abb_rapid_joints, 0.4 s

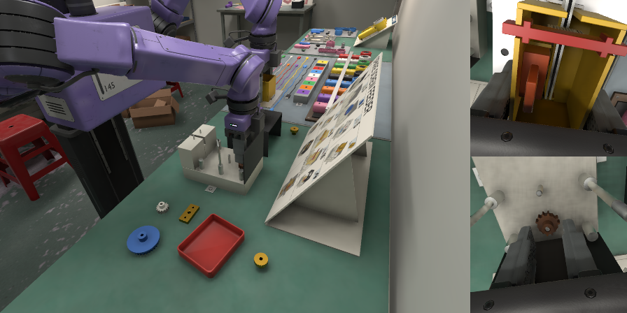R joints 113 18 61 90 -43 -83 87, 508 -39 861, 0 0 -100, 0 100 0, 32. L joints 147 19 33 103 -17 -72 61, 485 141 947, 0 0 -100, 0 100 0, 64. Torso joints 661. Base. Camera 729 -513 1244, -37 71 -60, 90 43 -5
T_ROB_R: MoveAbsJ [112.9,17.5,61.0,89.9,-42.6,-82.9,86.5], vmax, fine, tool0;
T_ROB_R: g_MoveTo 31.8;
T_ROB_L: MoveAbsJ [147.0,19.0,32.7,103.2,-16.9,-72.0,60.8], vmax, fine, tool0;
T_ROB_L: g_MoveTo 64.4;
Set_torso [660.9];
Set_base [0.0,0.0,0.0];

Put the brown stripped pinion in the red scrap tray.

T_ROB_R: MoveAbsJ [111.2,17.5,60.3,90.2,-45.1,-80.7,86.3], vmax, fine, tool0;
T_ROB_L: MoveAbsJ [147.1,19.1,32.7,103.1,-16.6,-72.4,60.8], vmax, fine, tool0;
T_ROB_L: g_MoveTo 54.4;
